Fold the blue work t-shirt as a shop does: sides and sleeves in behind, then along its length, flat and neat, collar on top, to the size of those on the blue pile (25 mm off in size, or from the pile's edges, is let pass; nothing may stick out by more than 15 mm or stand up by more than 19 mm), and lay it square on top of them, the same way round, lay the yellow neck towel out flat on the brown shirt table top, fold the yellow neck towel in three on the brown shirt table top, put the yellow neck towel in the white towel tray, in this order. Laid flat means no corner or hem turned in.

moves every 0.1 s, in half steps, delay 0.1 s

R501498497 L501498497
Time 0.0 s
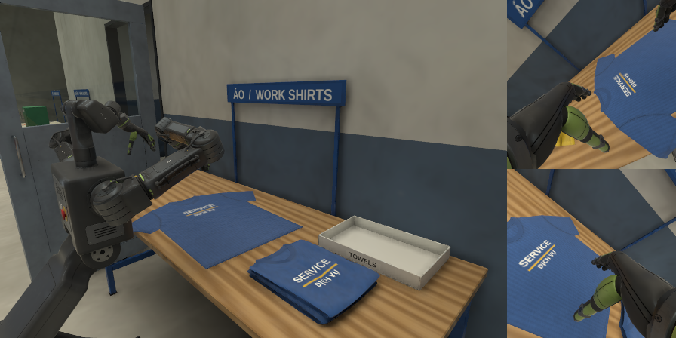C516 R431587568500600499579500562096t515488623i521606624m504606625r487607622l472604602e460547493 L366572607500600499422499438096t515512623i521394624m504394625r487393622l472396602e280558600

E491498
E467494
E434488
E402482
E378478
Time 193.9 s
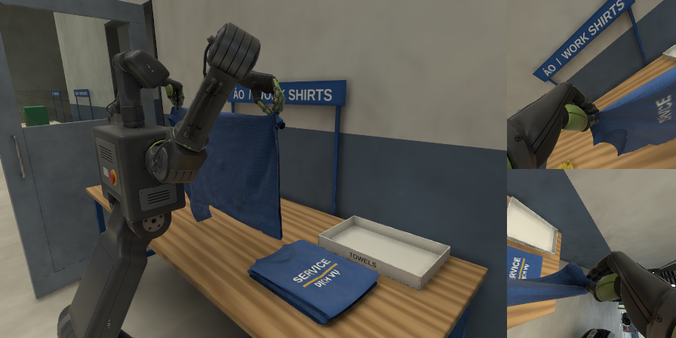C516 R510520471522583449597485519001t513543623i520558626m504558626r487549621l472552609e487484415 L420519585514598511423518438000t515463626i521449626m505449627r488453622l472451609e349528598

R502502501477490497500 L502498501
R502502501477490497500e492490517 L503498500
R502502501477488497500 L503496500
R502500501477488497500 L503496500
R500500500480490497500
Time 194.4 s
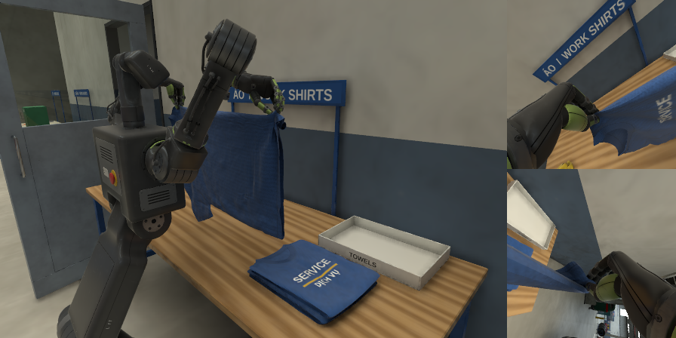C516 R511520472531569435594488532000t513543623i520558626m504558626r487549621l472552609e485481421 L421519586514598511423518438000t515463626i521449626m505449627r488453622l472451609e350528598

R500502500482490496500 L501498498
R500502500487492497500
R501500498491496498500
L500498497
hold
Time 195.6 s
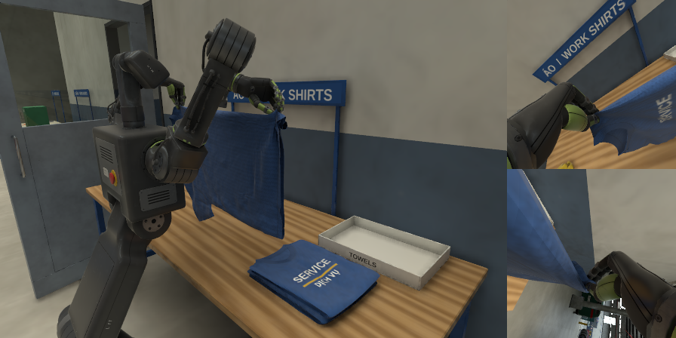C516 R511520473537559428592491539000t513543623i520558626m504558626r487549621l472552609e485480424 L421519586514598511423518438000t515463626i521449626m505449627r488453622l472451609e350528598

B492507500
B484514500
B477522500
B470528500
B463534500
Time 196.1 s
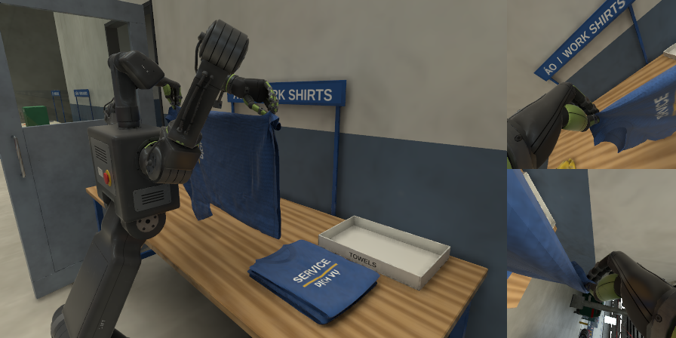C516 R505521473536560428592491539000t513543623i520558626m504558626r487549621l472552609e477480424 L415519586513598511423518438000t515463626i521449626m505449627r488453622l472451609e342528599

B458538500
B455541500
R501500498499500502500 B453543501
B451545501
B451545500
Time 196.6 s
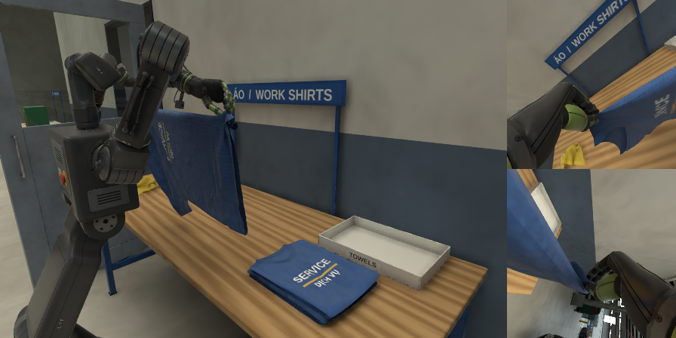C516 R472520476536559428592491539000t513543623i520558626m504558626r487549621l472552609e446480427 L382519589514598511423518438000t515463626i521449626m505449627r488453622l472451609e311528601

B452544500
B454542500
B457539500
B462535500
B469529500
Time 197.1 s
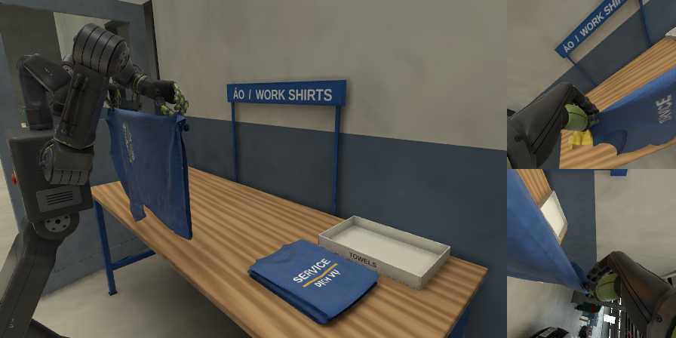C516 R437520478536559428592492539000t513543623i520558626m504558626r487549621l472552609e411480429 L347519591514598511423518438000t515463626i521449626m505449627r488453622l472451609e276528603

B475523500
B482516500
B490509500
hold
hold
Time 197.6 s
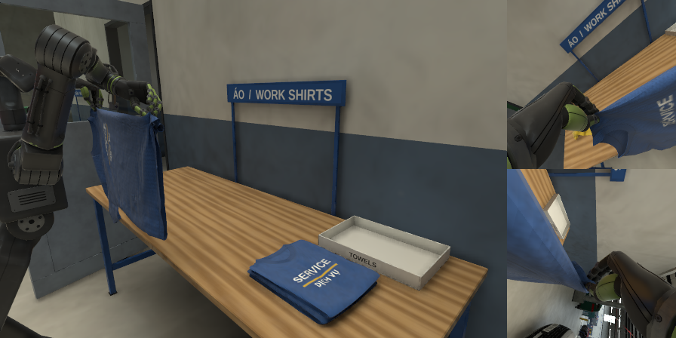C516 R420520479537559428592491539000t513543623i520558626m504558626r487549621l472552609e395480430 L329519592514598511424518438000t515463626i521449626m505449627r488453622l472451609e260528604

hold
hold
hold
L491498498500500500500
hold
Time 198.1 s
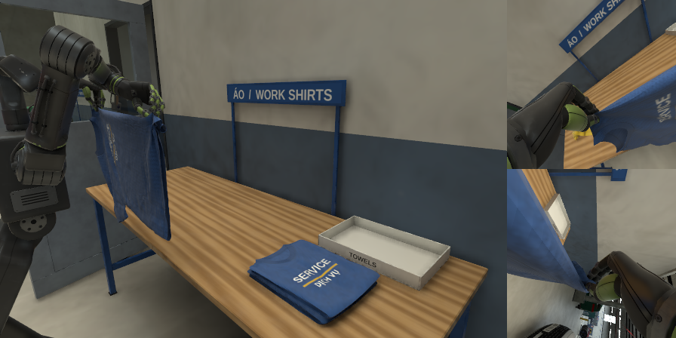C516 R422520479536559428592492539000t513543623i520558626m504558626r487549621l472552609e395480430 L331519592514598511423518438000t515463626i521449626m505449627r488453622l472451609e260528604

hold
hold
hold
hold
R498502496 L498502496
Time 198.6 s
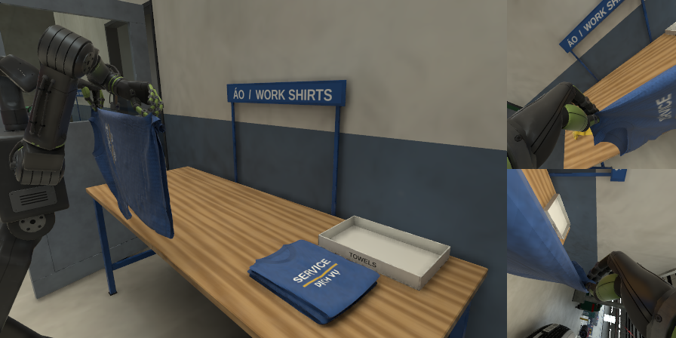C516 R421520479536559428592492539000t513543623i520558626m504558626r487549621l472552609e395480430 L331520592514598511423517438000t515463626i521449626m505449627r488453622l472451609e260528604

R498512496e500514500 L498512496e500514500
R498526496e500530500 L497526498e500530500
R500540497e500540500 L498538499e498542499
R501550496e502544501 L500546497e496546499
R501550496e503544500 L500546497e496546499
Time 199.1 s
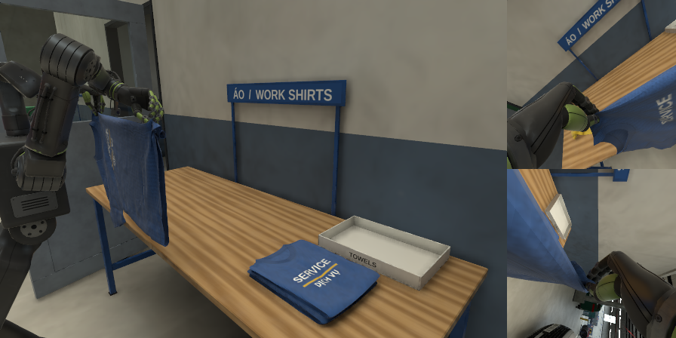C516 R421526479536559428592492539000t513543623i520558626m504558626r487549621l472552609e395485431 L331526593513598511423517438000t515463626i521449626m505449627r488453622l472451609e259534604

R501542496e501542498 L500540497e500544500
R500538497e500540500 L500536497e500540500
R500536497e500540500 L500536497e500540500
R500540497e501542498 L500538497e500542500
R501542496e501544498 L500540497e500542500
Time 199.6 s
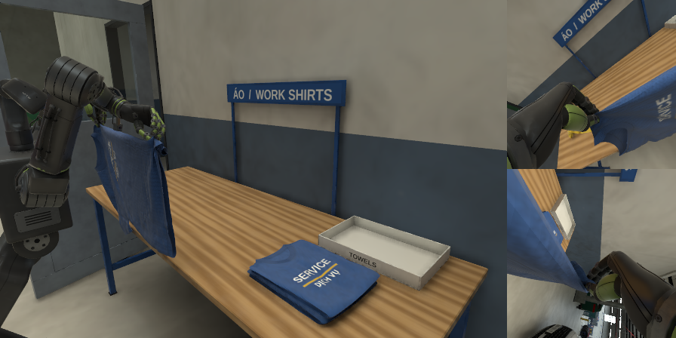C516 R421538479536559428592492539000t513543623i520558626m504558626r487549621l472552609e395497431 L331538592514598511423518438000t515463626i521449626m505449627r488453622l472451609e259546604

R501540496e500542497 L500538497e500542500
R501538496e498540499 L500536497e500540500
R500534497e498540499 L500534497e503538500
R501526498e497540498 L501526498e507534501
R502514497e497524498 L501512498e507520501
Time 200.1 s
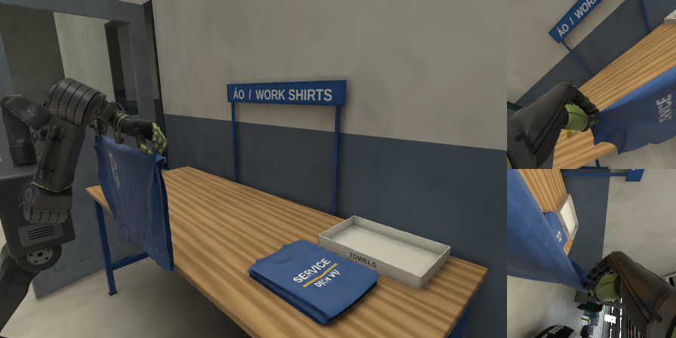C516 R421550479536559428592492539000t513543623i520558626m504558626r487549621l472552609e395508431 L330549592514598511423518438000t515463626i521449626m505449627r488453622l472451609e259557604

hold
hold
hold
hold
hold
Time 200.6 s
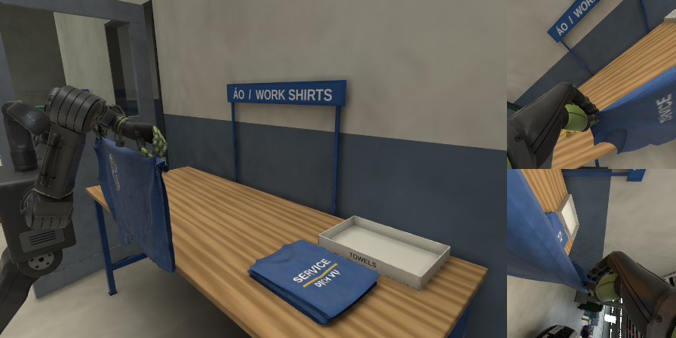C516 R421551479536559428592492539000t513543623i520558626m504558626r487549621l472552609e395511431 L331551592514598511423518438000t515463626i521449626m505449627r488453622l472451609e260560604

hold
hold
hold
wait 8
R501504498 L501504498
R503510500 L503510500
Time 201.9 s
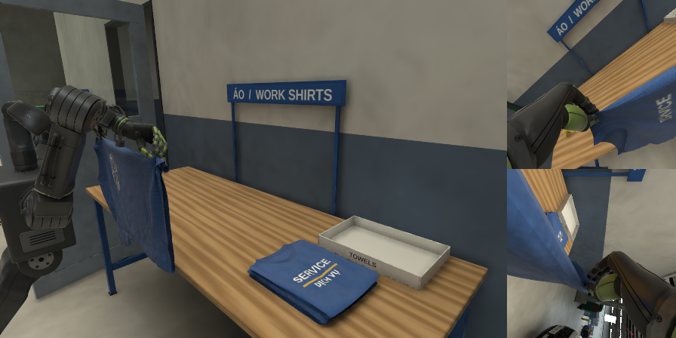C516 R421551479536559428592492539000t513543623i520558626m504558626r487549621l472552609e395511431 L331551592514598511423518438000t515463626i521449626m505449627r488453622l472451609e260560604

R504520501 L503518502
R504526501 L503526502
R506532502 L506532502
R507536501 L506534502
R507534501 L506534502
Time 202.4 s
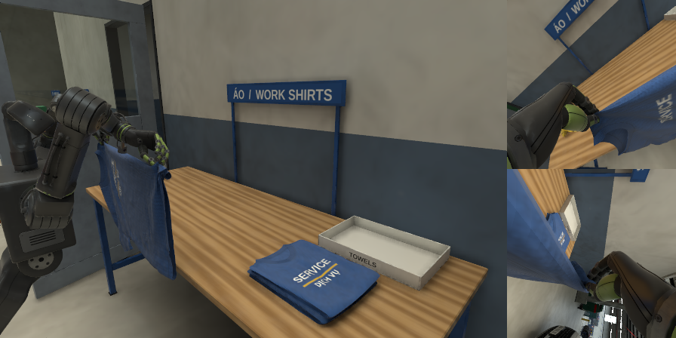C516 R422558480536559428592492539000t513543623i520558626m504558626r487549621l472552609e397512433 L331558593514598511423518438000t515463626i521449626m505449627r488453622l472451609e257563604

R507528501 L504528501
R504520501 L504520501
R503514500 L502512501
L501506498
R501502496
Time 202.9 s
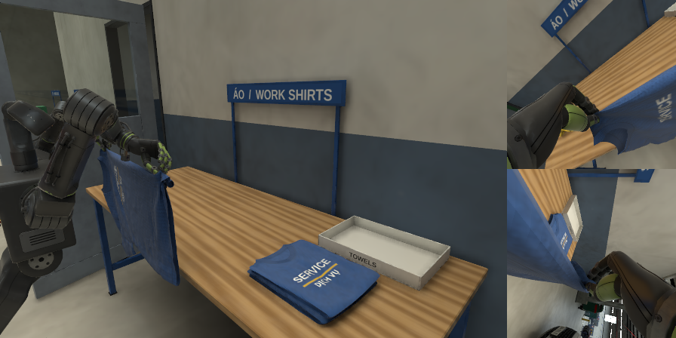C516 R423565481536559428592492539000t513543623i520558626m504558626r487549621l472552609e400513436 L332564594514598511423518438000t515463626i521449626m505449627r488453622l472451609e253567603

hold
hold
hold
hold
B506500500
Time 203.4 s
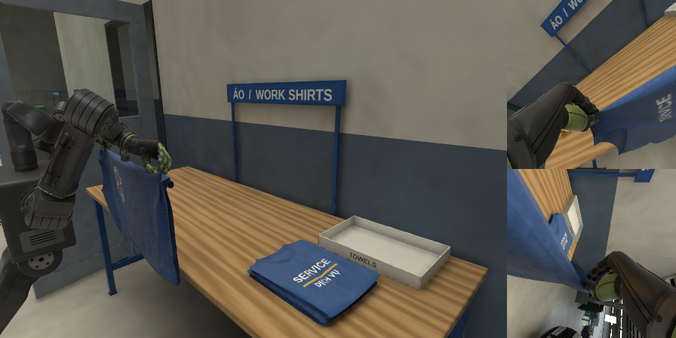C516 R423565481536559428592492539000t513543623i520558626m504558626r487549621l472552609e400513435 L332565594514598511423518438000t515463626i521449626m505449627r488453622l472451609e253567603

B517500500
B531500500
B542500500
B551500500
B555500500
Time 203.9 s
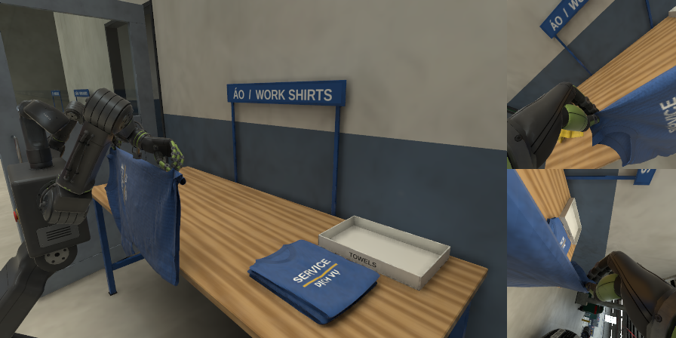C516 R434565490536559428592491539000t513543623i520558626m504558626r487549621l472552609e409513443 L343564603514598511423518438000t515463626i521449626m505449627r488453622l472451609e262567611

B556500500
B552500500
B546500500
B537500500
B525500500
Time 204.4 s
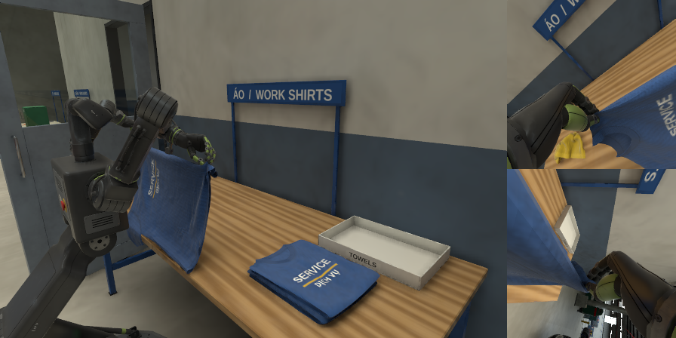C516 R457565508536559428592492539000t513543623i520558626m504558626r487549621l472552609e431513461 L366565621513599511423517438000t515463626i521449626m505449627r488453622l472451609e285567628

B512500499
hold
hold
hold
hold
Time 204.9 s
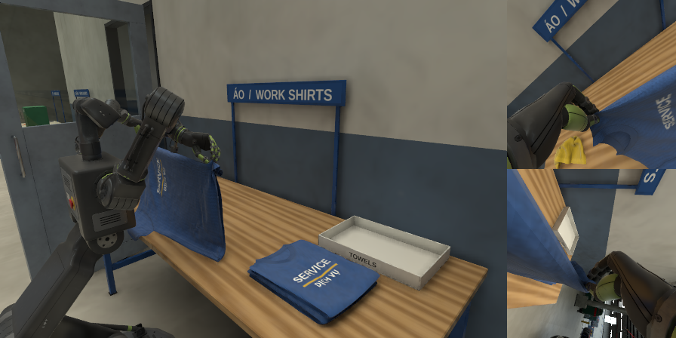C516 R459564510536559428592491539000t513543623i520558626m504558626r487549621l472552609e436513465 L369564623514598511423518438000t515463626i521449626m505449627r488453622l472451609e290567633

hold
hold
hold
hold
hold
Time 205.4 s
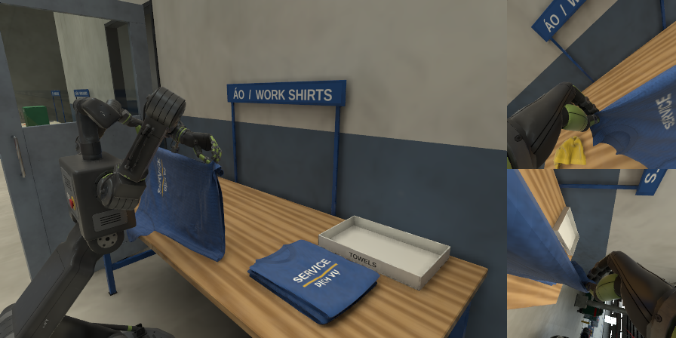C516 R460565510536559428592492539000t513543623i520558626m504558626r487549621l472552609e437513465 L370565624514598511423517438000t515463626i521449626m505449627r488453622l472451609e290567633

hold
L501498498
hold
hold
hold
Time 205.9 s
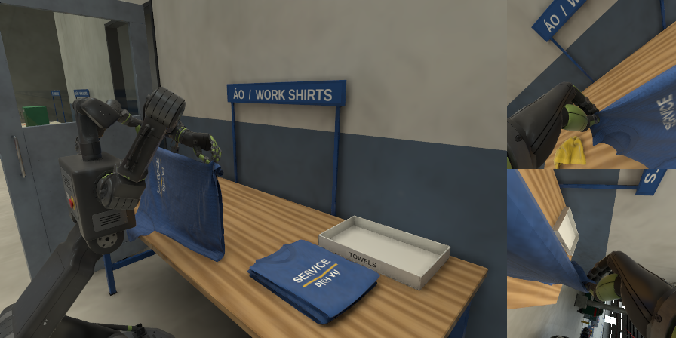C516 R460565510536559428592492539000t513543623i520558626m504558626r487549621l472552609e437513465 L370565623514598511423518438000t515463626i521449626m505449627r488453622l472451609e290567633

hold
hold
hold
hold
hold
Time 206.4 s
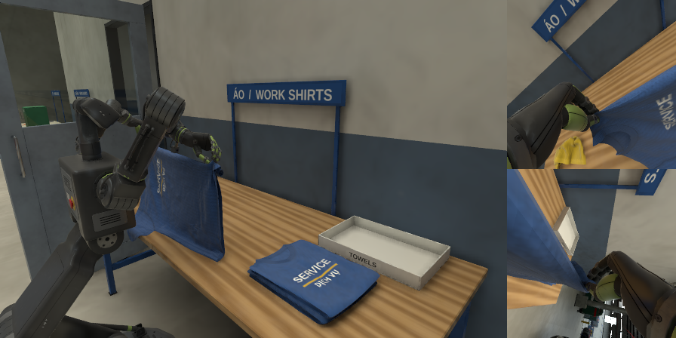C516 R460565510536559428592492539000t513543623i520558626m504558626r487549621l472552609e437513465 L370565623514598511423518438000t515463626i521449626m505449627r488453622l472451609e290567633

hold
hold
hold
hold
hold
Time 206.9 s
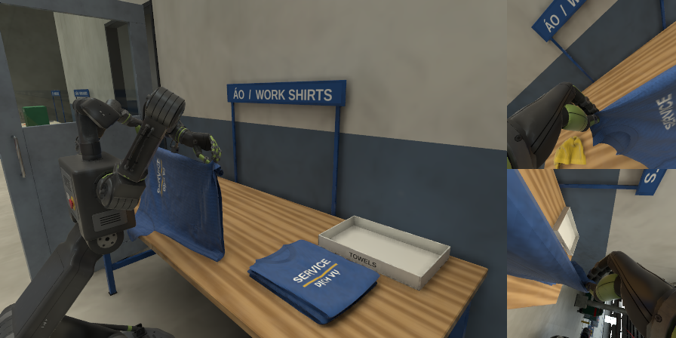C516 R460565510536559428592492539000t513543623i520558626m504558626r487549621l472552609e437513465 L370565623514598511423518438000t515463626i521449626m505449627r488453622l472451609e290567633

hold
hold
hold
hold
hold
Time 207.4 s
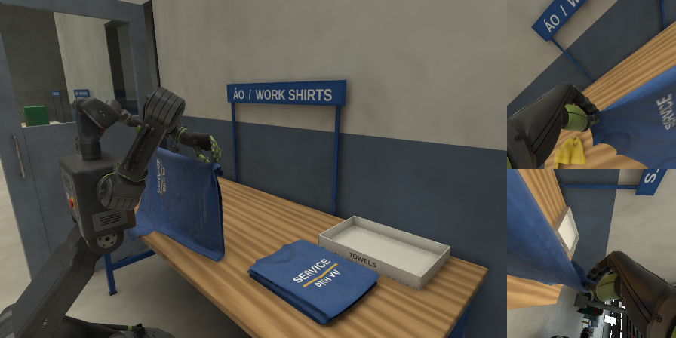C516 R460565510536559428592492539000t513543623i520558626m504558626r487549621l472552609e437513465 L370565623514598511423518438000t515463626i521449626m505449627r488453622l472451609e290567633

hold
hold
hold
hold
hold
hold
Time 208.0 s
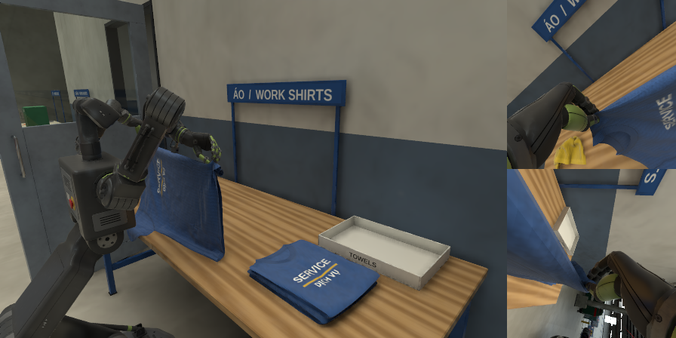C516 R460565510536559428592492539000t513543623i520558626m504558626r487549621l472552609e437513465 L370565623514598511423518438000t515463626i521449626m505449627r488453622l472451609e290567633

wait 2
R504504501 L504502501
R511510506 L509508505499500502500
R518516509 L514516511498500503500
R524522514 L520522516498500503500
R529528518 L526528518498500503500
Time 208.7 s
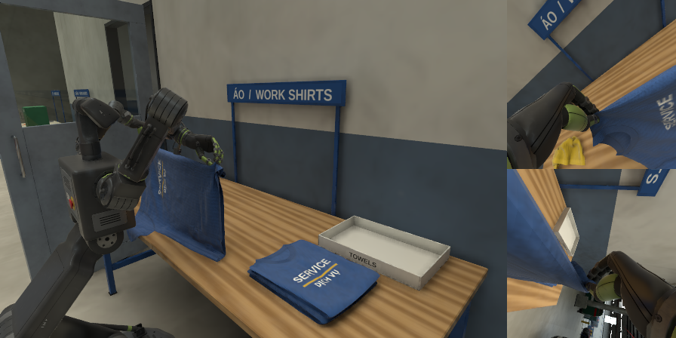C516 R462567512536559428592492539000t513543623i520558626m504558626r487549621l472552609e438514467 L372567625512599510423516438000t515463626i521449626m505449627r488453622l472451609e290568633

R531532522 L528532520498500503500
R531534522 L528532520498500503500
R532532520 L527532521498500503500
R532530520502500501500 L527532521496500505500
R532532520500500503500 L528532520496500505500
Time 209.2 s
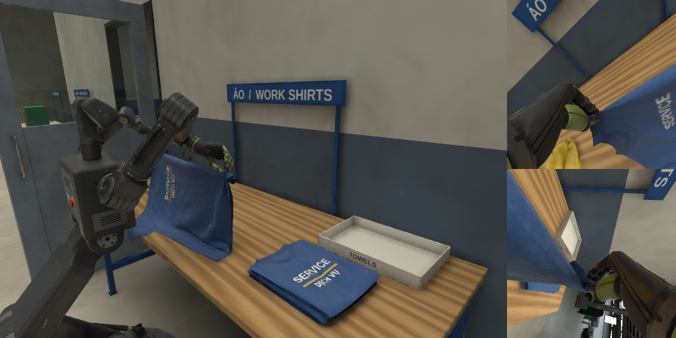C516 R470576519536559428592492539000t513543623i520558626m504558626r487549621l472552609e444517475 L379577631509599507422511438000t515463626i521449626m505449627r488453622l472451609e292570634

R532532520501498506500 L529532521498500506500
R532530520501498506500e514514521 L528534520498500506500
R532530520501498506500 L528534520496500505500
R531530519501498506500 L525532520496500505500
R528528517501498506500 L524528519496500505500
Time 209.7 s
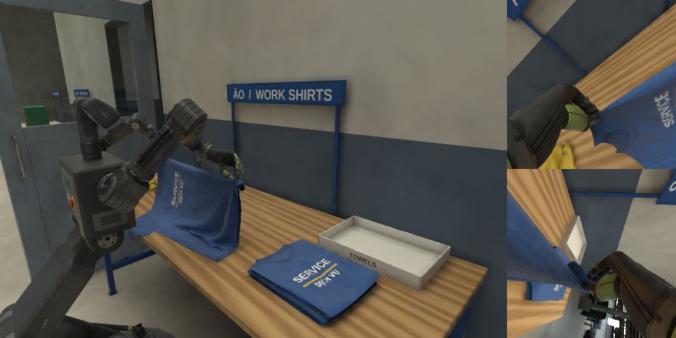C516 R479585525533561428592497539000t513543623i520558626m504558626r487549621l472552609e448522481 L387587637503600503422504438000t515463626i521449626m505449627r488453622l472451609e297572636

R526522516499498504500 L522524515496500505500
R518516509500500503500 L515518510
R511510506 L509510505499500502500
R504504501 L503502502
R501500498500498500500
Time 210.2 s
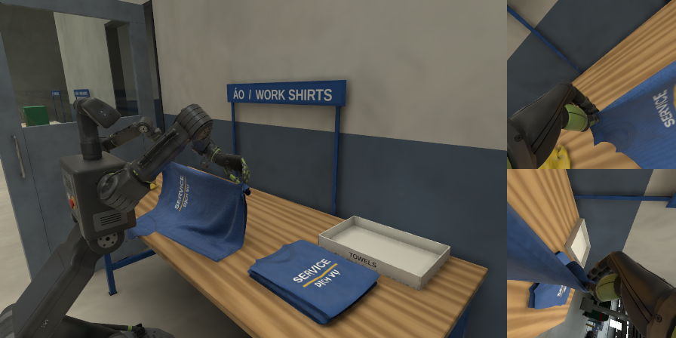C516 R484591529531562428592500540000t513543623i520558626m504558626r487549621l472552609e452526485 L391593641500600500422500438000t515463626i521449626m505449627r488453622l472451609e301573638

R501498496
hold
hold
hold
hold
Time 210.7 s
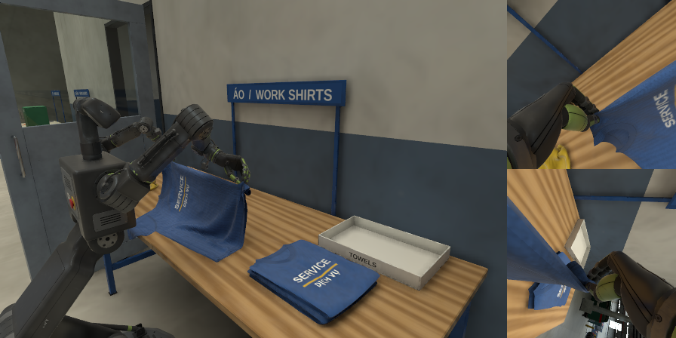C516 R484591529532562428592500540000t513543623i520558626m504558626r487549621l472552609e452526485 L391593641500600500422500438000t515463626i521449626m505449627r488453622l472451609e301573638

hold
hold
hold
hold
hold
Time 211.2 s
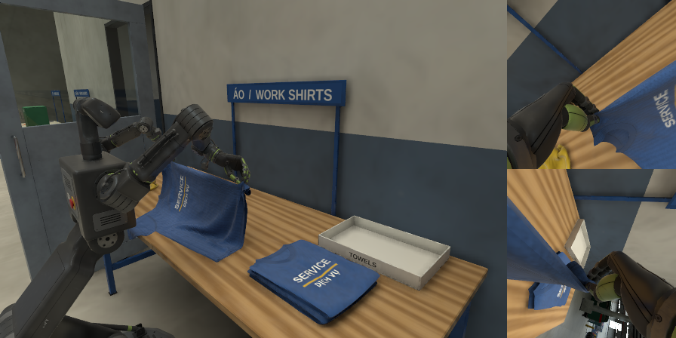C516 R484591529532562428592500540000t513543623i520558626m504558626r487549621l472552609e452526485 L391593641500600500422500438000t515463626i521449626m505449627r488453622l472451609e301573638

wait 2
R497498495 L497498495 B502500500
R492498491 L492498491 B504500500
R488498486 L489498488 B507500500
R485500483 L484496485 B510500500
R482500484 L481496482 B513500500
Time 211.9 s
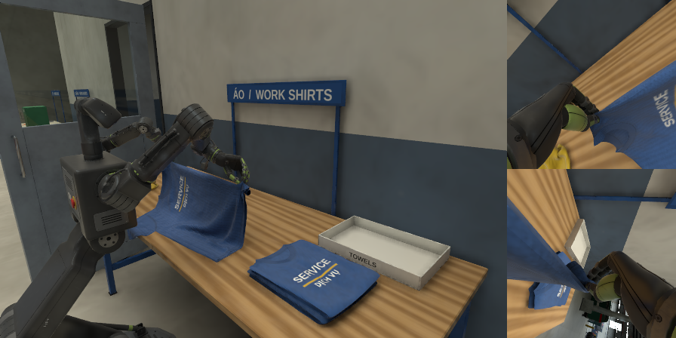C516 R484590529532562428591500540000t513543623i520558626m504558626r487549621l472552609e453526485 L391593640500600500422500438000t515463626i521449626m505449627r488453622l472451609e301573638

R481500482 L479498481 B514500500
R481500479 L479498481 B514500500
R479498478e493490489 L479498481 B513500500
R479498478e492490491 L479496481 B512500500
R482498484 L482496484 B510500500
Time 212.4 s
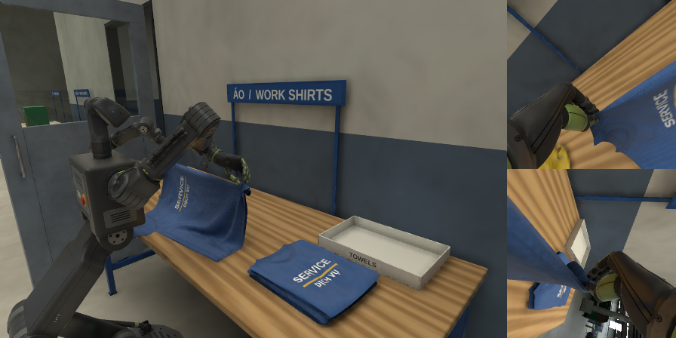C516 R484591529532562428591500540000t513543623i520558626m504558626r487549621l472552609e458524487 L391593641500600500422500438000t515463626i521449626m505449627r488453622l472451609e302573641

R487498487 L487496487 B508500500
R492498491 L492496491 B505500500
hold
hold
R498498496
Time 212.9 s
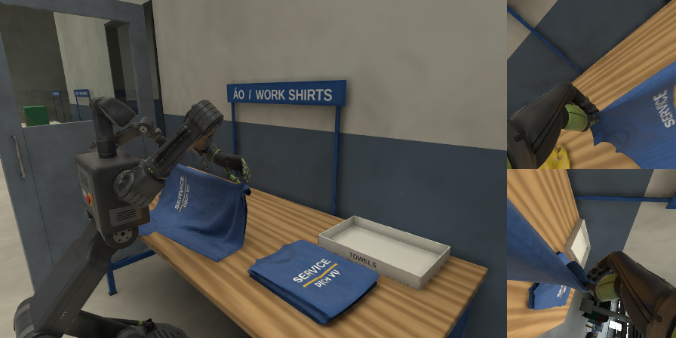C516 R484591530532562428591500540000t513543623i520558626m504558626r487549621l472552609e460523488 L391593641500600500422500438000t515463626i521449626m505449627r488453622l472451609e302574642

hold
L501498498
R503500500 L501500498
R504504501502500501500 L501504498
R508508503 L503510500
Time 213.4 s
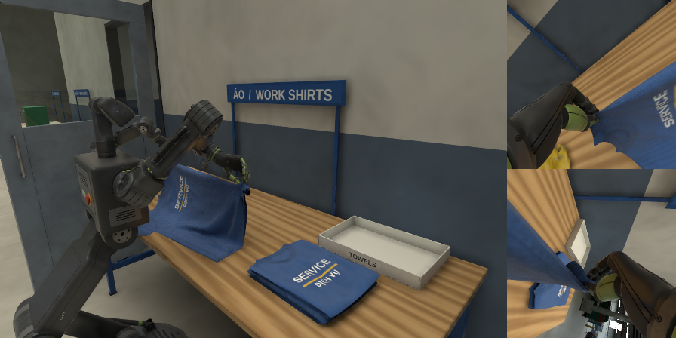C516 R484591530532562428592500540000t513543623i520558626m504558626r487549621l472552609e460523488 L391593641500600500422500438000t515463626i521449626m505449627r488453622l472451609e302574642

R514516508504500501500 L506518505499500502500
R522520515506500502500 L511524509498500503500
R528522520 L518526512498500506500
R533524523 L523524516498500506500
R534524525 L526522518496500505500
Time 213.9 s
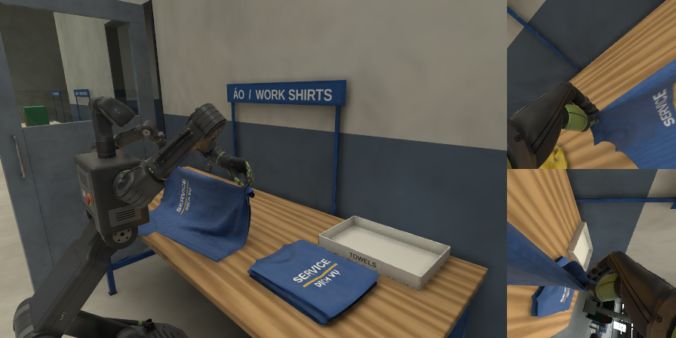C516 R489595533531564430592500540000t513543623i520558626m504558626r487549621l472552609e462527491 L394598643498600498422497438000t515463626i521449626m505449627r488453622l472451609e304575643

R534524522 L527522521496500505500
R531524522 L527524521496500505500
R529526521 L526524518498500503500
R529528521 L525526517499498502500
R531530519 L525528517498500503500
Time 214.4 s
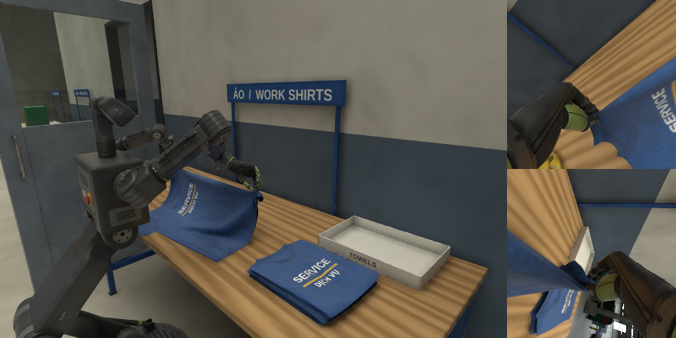C516 R497603541531564430592500540000t513543623i520558626m504558626r487549621l472552609e466533498 L401606649493600494422491438000t515463626i521449626m505449627r488453622l472451609e311576646

R529532518e519538518 L525530517498500503500
R528532520e519540518 L524532519499500504500
R528532520e514534521 L526530518499500504500
R528532520e515538520 L526530518498500503500
R529532518e518544516 L524530519
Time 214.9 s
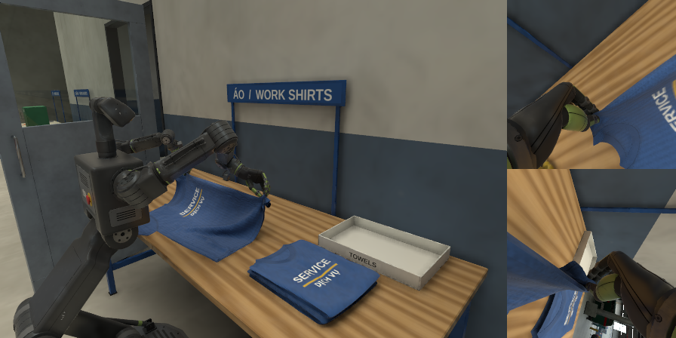C516 R505612547531564430592500540000t513543623i520558626m504558626r487549621l472552609e470542504 L408615654489599492422487438000t515463626i521449626m505449627r488453622l472451609e318579647

R529530518e514542518 L525530520499500502500
R528528520 L526528518498500503500
R529530521e508540522 L528528520498500503500
R531528522e509544517 L527526521498500503500
R532526520e507542521 L528524522
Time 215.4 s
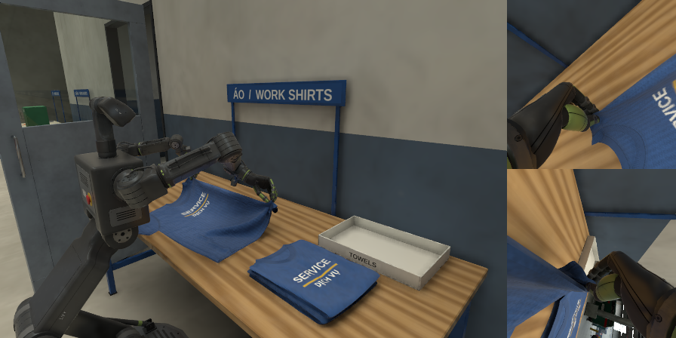C516 R513620553531564430592500540000t513543623i520558626m504558626r487549621l472552609e473552509 L415623660487599489423483439000t515463626i521449626m505449627r488453622l472451609e325582649

R531524522e505544519 L529522521499500502500
R531524522e504546521 L529522521499498504500
R532526520 L529526521499500504500
R532526520 L530526524499500502500
R529528521 L528528522499500502500
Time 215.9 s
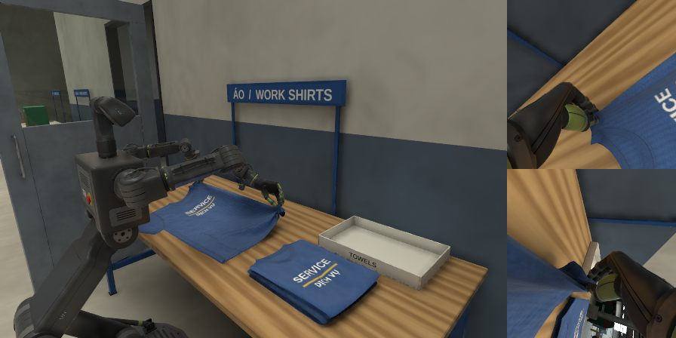C516 R522628560531564430592500540000t513543623i520558626m504558626r487549621l472552609e474564515 L423631666484598487423479439000t515463626i521449626m505449627r488453622l472451609e335584649

R529530521 L527528521499500502500
R529532521 L527530521499500502500
R528532520 L527532521498500503500
R526532518e488554528 L526532518
R523534516e484562526 L523532516500500503500e542506492
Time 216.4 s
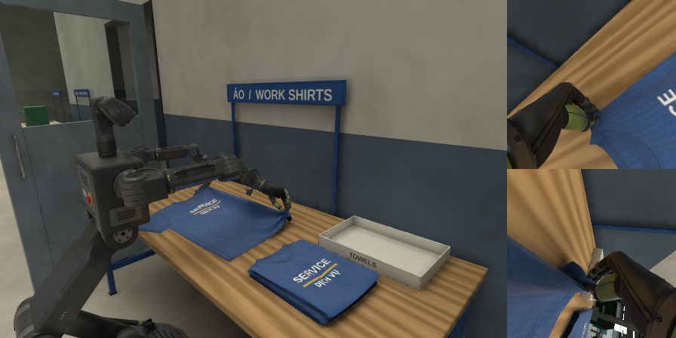C516 R530637567531564430592500540000t513543623i520558626m504558626r487549621l472552609e471574524 L431640673481597485424476440000t515463626i521449626m505449627r488453622l472451609e346588648

R520534511e483554528 L519530515
R517528508e480542528 L517524511500498500500
R511522506500500500500e479534524 L509522507
R506512502 L505512504
R501506498
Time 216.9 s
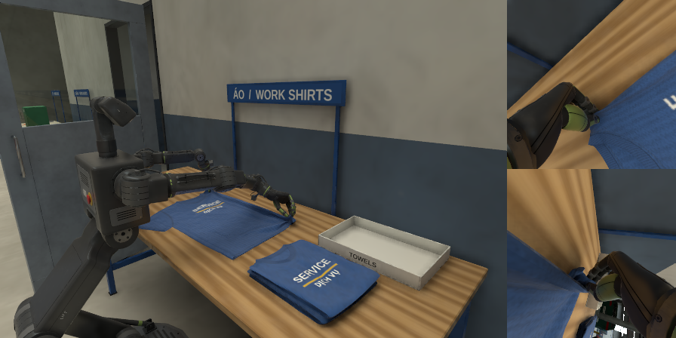C516 R536645571530564429592500540000t513543623i520558626m504558626r487549621l472552609e467586530 L436648677480597484425474440000t515463626i521449626m505449627r488453622l472451609e354590646

L500498497
hold
hold
R500498497
hold
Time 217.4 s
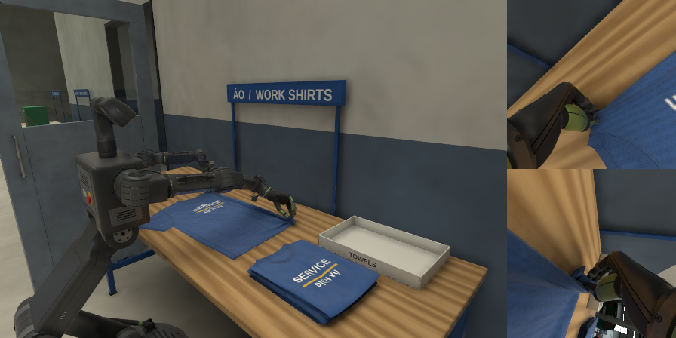C516 R536646571531564430592500540000t513543623i520558626m504558626r487549621l472552609e466587531 L436649677480597484425474439000t515463626i521449626m505449627r488453622l472451609e354591645

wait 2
Rt506526487i500481492m501490495r500504501l500503501 Lt504464482i498518492m500510494r499497500l499497501
Rt503504497i501498497m500503498r499512501l498512502 L498498499t501488494i499499499m499494498r499486502l498486502
Rt502480501i501515499m500512498r500522501l499521501 Lt500514499i500482501m499477500r499477501l499473501
Rt501473502i500520500m500516499r500523500l500520500 Lt500523499i501475499m499476499r500476500l502473499
Rt500469502i500520500m500516500r501515499l502517498 Lt500528500i500476498m500482498r501485499
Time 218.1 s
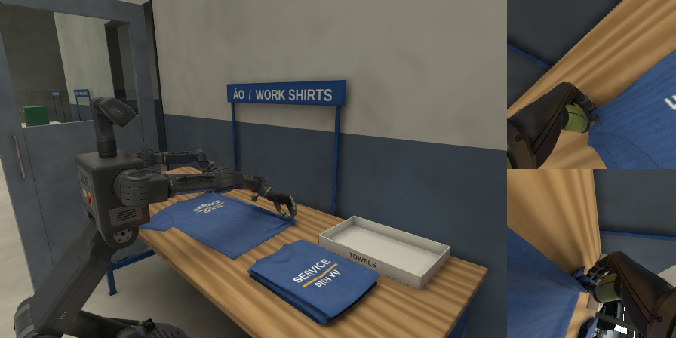C516 R536646571531564430592500540006t515540622i521561625m504562625r487561622l470563611e466587531 L436649677480597484425474439004t515461624i521444626m504441626r487440623l470437611e354591645

Rt500485501i500509500m500510501r500509499l502509499 Lt500514500i500487499m500490499r501491499
Rt500496500i500502500l501505499 Lt500504500i500496500m500496500r500494499
Rr500503500 Lr500496499
hold
Lt500499500
